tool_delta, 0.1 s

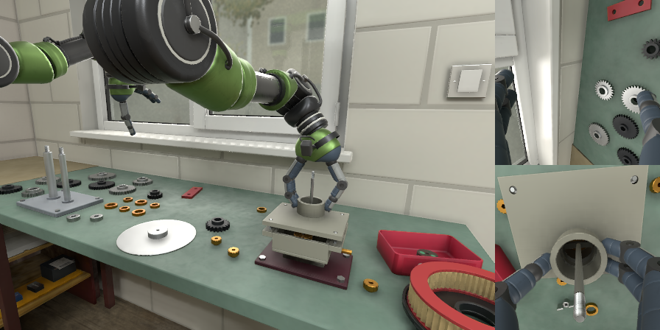R 139 191 536, -6 99 -10, -91 -1 42, 48, tips 0 -33 144, 12 33 147, -12 33 146. L -347 27 915, 28 72 63, -32 69 -65, 126, tips 0 75 145, 12 -74 147, -12 -74 147. Base. Camera 315, 0 21 98, 100 -2 0

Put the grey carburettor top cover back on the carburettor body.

R499500511500500500485t500532488i500474492m500473492 L500500500 B500500500
